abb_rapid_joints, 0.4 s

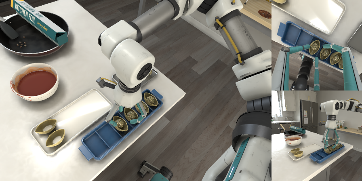R joints 117 26 -103 113 -72 80 1, 388 10 60, 0 0 -100, -14 -99 0, 55, tips 0 -34 199, 30 17 199, -29 16 200. Torso joints 299. Base. Camera 235 261 656, 27 -51 -81, -77 -62 14
MoveAbsJ [117.2,25.7,-103.1,113.0,-72.3,79.9,1.2], vmax, fine, tool0;
g_MoveTo 55.1;
Set_thumb [0.0,-34.4,199.3];
Set_index [29.5,16.5,199.4];
Set_middle [-29.3,16.4,199.6];
Set_torso [299.3];
Set_base [0.0,0.0,0.0];

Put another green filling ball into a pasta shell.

MoveAbsJ [118.3,38.3,-104.7,115.3,-73.1,82.7,-6.4], vmax, fine, tool0;
g_MoveTo 55.4;
Set_thumb [0.0,-34.1,199.3];
Set_index [29.6,16.7,199.3];
Set_middle [-29.8,16.9,199.6];
Set_base [0.0,-0.2,0.0];
